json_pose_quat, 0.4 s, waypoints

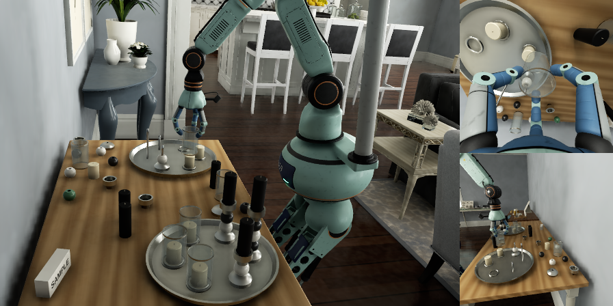R 401 -79 159, 0 0 -100, 39 92 0, 51, tips 0 -32 146, 31 16 146, -30 16 146. Base. Camera 602 1236 650, -24 -89 -39, -97 22 9
{"arm": {"position": [0.401, -0.079, 0.159], "rotation": [0.002, -0.201, -0.980, -0.002], "gripper": 0.051, "thumb": [0.000, -0.032, 0.146], "index": [0.031, 0.016, 0.146], "middle": [-0.030, 0.016, 0.146]}, "base": [0.000, 0.000, 0.000]}

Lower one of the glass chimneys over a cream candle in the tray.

{"arm": {"position": [0.396, -0.103, 0.151], "rotation": [0.002, -0.201, -0.980, 0.002], "gripper": 0.037, "thumb": [0.000, -0.019, 0.141], "index": [0.010, 0.007, 0.139], "middle": [-0.011, 0.008, 0.139]}}
